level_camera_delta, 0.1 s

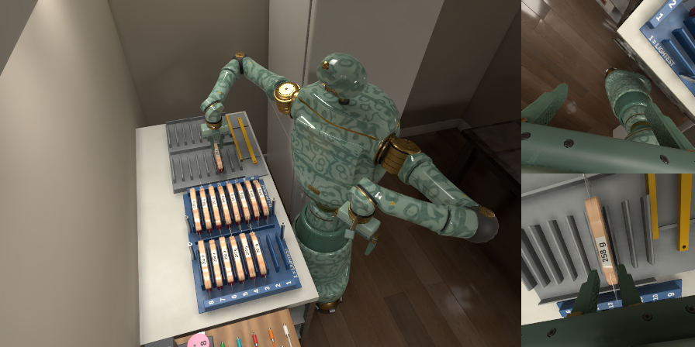R -193 997 1112, 0 100 0, 97 0 26, 26. L 276 886 566, 0 100 0, -71 0 70, 110. Base. Camera 1131, 0 72 69, 100 0 0

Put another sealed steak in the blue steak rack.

R494521517500500500500 L500500499 B500500500
